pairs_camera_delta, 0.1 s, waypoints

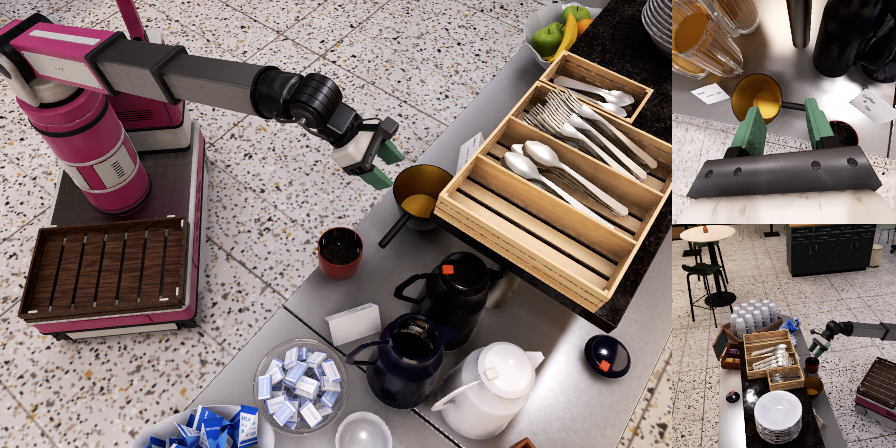R 92 -98 901, 69 56 46, -37 82 -45, 50. Camera 950, 0 -53 -85

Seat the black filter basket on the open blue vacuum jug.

position x=-15 y=+22 z=+42 rotation rx=-28.4 ry=-27.1 rz=-14.4
